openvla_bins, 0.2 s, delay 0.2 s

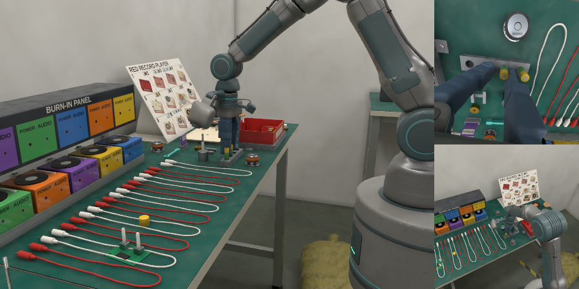R 29 17 1156, 1 97 26, -49 23 -84, 26. Base. Camera 382, -1 -96 -29

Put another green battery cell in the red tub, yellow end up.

128 128 128 128 128 128 0 128 128 128
